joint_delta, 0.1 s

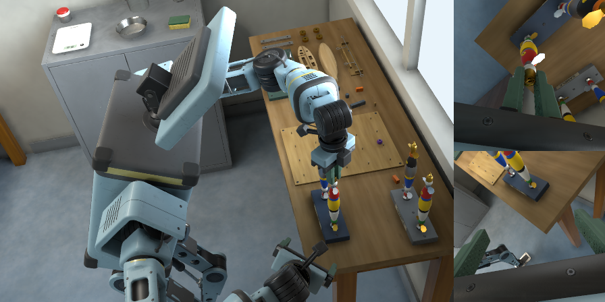R joints 66 87 -40 123 126 -54 -27, 418 -277 1071, 27 75 -60, 83 -50 -26, 110. L joints 125 -2 -86 68 100 -99 -158, 503 -61 1099, 1 1 -100, 75 66 1, 14. Torso joints 444. Base. Camera 392 -972 2126, -12 71 -70, 99 1 -15

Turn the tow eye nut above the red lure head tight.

L500500500500500500500511 B500500500
